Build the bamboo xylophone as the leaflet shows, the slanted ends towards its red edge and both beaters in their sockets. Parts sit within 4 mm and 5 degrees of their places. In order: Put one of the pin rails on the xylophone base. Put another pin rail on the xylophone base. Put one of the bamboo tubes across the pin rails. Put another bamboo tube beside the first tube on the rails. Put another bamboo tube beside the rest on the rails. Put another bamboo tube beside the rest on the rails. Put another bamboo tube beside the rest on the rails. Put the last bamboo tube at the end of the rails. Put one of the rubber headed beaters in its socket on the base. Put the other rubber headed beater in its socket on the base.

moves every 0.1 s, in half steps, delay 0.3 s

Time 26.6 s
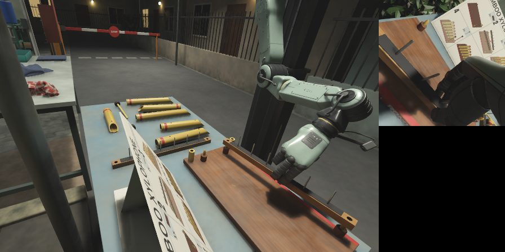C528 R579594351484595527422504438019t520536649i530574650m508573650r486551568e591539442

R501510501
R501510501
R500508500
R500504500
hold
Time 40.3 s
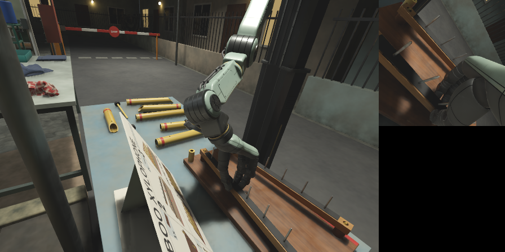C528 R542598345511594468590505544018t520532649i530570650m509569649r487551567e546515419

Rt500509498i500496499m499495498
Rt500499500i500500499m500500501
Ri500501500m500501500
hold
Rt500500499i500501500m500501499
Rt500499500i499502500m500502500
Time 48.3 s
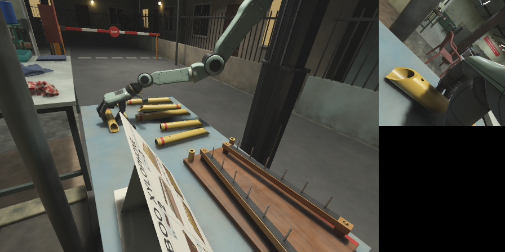C528 R408610454467594503416472453035t519527648i531582650m508582649r487549573e531538481

R534440496500494500500r500501497
R553442493499492499500
R574450487497486500500
R592458483497482500500r500501499
R603466478496480498500
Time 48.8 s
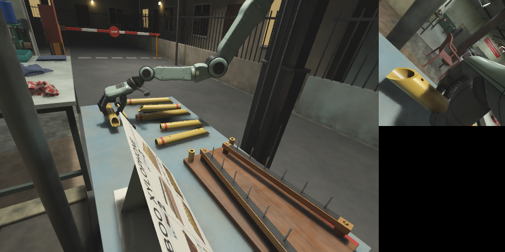C528 R412600453467594503417472451035t519527648i531582650m508582649r487550569e538541482

R609470472497476497500
R612476467499472499500
R611478462500472497500
R610480458500470494500
R609480454502468496500
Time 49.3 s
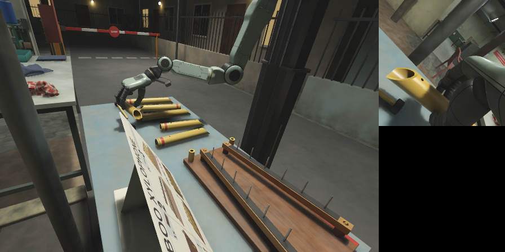C528 R437588448467594495427471438035t519527648i531582650m508582649r487551567e560548485

R608482449503466497500
R605482446503464497500
R601482442503462497500
R600482438504460496500
R599482433503460497500
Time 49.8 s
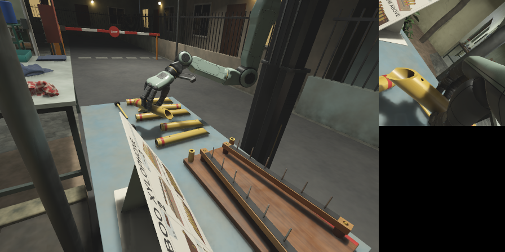C528 R467582436471595488447474419035t519527648i531582650m508582649r487551567e579551487

R596482430501458499500
R595482429501456499500
R593482427500456500500
R592484426499456499500
R591486424497454497500
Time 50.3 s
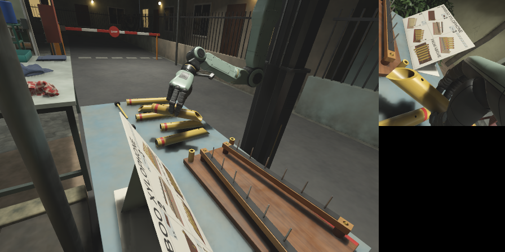C528 R495577418477596483479478405035t519527648i531582650m508582649r487551567e586550490

R588490421496454498500
R587494420496456498500
R584500420497458497500
R578508422497462497500
R559520442497472497500
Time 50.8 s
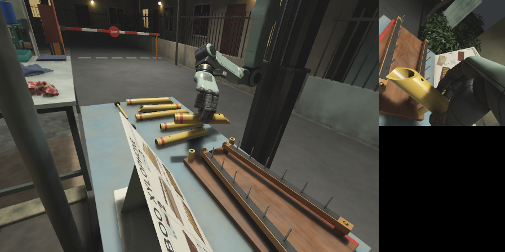C528 R520573398485596475520478405035t519527648i531582650m508582649r487551567e583551490

R537526464497482497500
R519520483497490497500
hold
hold
hold
